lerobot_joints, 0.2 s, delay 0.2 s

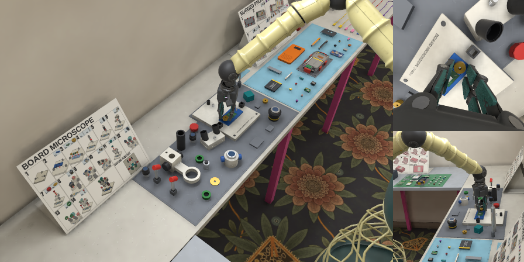R joints 125 40 24 94 -59 -52 -59, 782 -393 57, -1 0 -100, 100 -8 -1, 30. Torso joints 579. Camera 677 793 1204, 13 -67 -73, -98 -20 0
{"j1.pos": 125.2, "j2.pos": 39.6, "j3.pos": 24.1, "j4.pos": 93.9, "j5.pos": -58.7, "j6.pos": -51.6, "j7.pos": -58.5, "grip.pos": 27, "t1.pos": 579.4}

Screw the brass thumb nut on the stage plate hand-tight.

{"j1.pos": 121.2, "j2.pos": 43.4, "j3.pos": 32.1, "j4.pos": 92.8, "j5.pos": -65.4, "j6.pos": -56.5, "j7.pos": -104.9, "grip.pos": 27, "t1.pos": 579.1}
